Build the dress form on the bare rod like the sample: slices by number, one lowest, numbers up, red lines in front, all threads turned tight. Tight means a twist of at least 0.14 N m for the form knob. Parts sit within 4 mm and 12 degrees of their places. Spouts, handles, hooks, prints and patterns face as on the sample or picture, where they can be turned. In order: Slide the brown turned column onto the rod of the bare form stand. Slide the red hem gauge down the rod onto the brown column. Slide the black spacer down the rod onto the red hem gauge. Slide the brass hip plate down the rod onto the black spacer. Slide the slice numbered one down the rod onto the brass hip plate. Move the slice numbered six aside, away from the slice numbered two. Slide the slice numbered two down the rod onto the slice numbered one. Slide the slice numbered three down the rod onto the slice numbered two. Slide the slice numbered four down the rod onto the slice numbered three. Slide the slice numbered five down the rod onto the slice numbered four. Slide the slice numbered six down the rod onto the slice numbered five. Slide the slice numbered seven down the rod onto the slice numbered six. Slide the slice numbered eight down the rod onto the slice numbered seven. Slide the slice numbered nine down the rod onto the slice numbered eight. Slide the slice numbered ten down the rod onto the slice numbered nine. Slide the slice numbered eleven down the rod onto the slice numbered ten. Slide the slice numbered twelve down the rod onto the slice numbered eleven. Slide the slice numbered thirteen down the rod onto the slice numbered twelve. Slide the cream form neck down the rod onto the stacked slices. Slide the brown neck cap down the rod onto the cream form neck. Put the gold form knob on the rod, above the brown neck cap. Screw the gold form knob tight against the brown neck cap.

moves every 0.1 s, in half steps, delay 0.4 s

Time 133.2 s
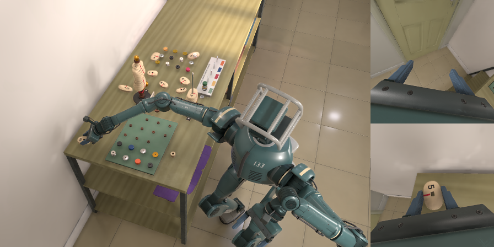C552 R361884525427568503505501600044e471831546 L546802359438569463449501586092e641805360

R556438426500478500500
R558440427500476500500e512486516
R558440427500476500500
R557440429500478498500
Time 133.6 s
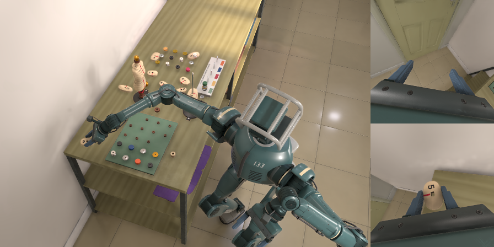C552 R372869511427568493491500600044e475827555 L546802359438569463449501586092e641805360

R559440429500476498500
R561438429498476500500
R563438431498476500500
R563438431500476500500
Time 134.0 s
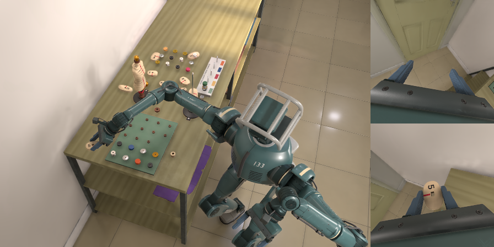C552 R384856496428567481474500597044e478824558 L546802359438569463449501586092e641805360

R563440431500476500500
R565440432500476498500e496472485
R565438434500476498500e496464481
R567438434500476500500
